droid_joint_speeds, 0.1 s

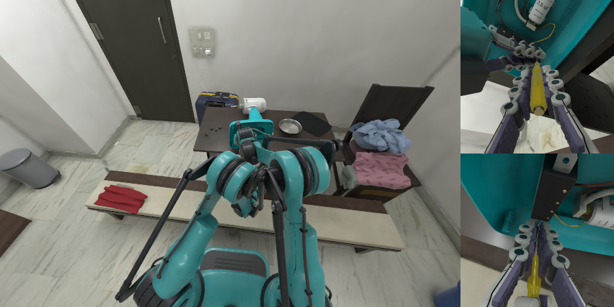R joints -17 40 132 -7 53 -170, 733 13 58, 60 9 -80, 16 -99 0, 6. L joints -35 51 165 -76 52 34, 648 -11 67, 94 28 -19, 6 -68 -73, 14. Torso joints 13. Camera 52 7 766, 64 6 -77, 9 -100 0

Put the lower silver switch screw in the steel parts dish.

[-0.01, -0.06, 0.02, -0.01, 0.00, 0.01, 1.00, -0.02, -0.01, 0.03, 0.00, 0.02, 0.01, 1.00, 0.000]
